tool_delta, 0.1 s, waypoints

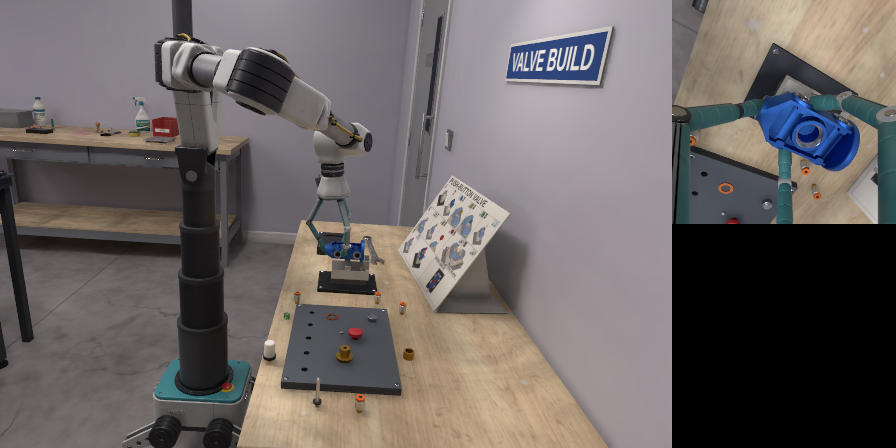R 26 449 1169, 9 100 0, 100 -9 -2, 53, tips 0 -27 197, 30 19 199, -30 19 198. Base. Camera 1431, 2 31 95, 100 -6 0

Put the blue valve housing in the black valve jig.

R500500502500501500485t500521494i439479472m561479472 B500500500
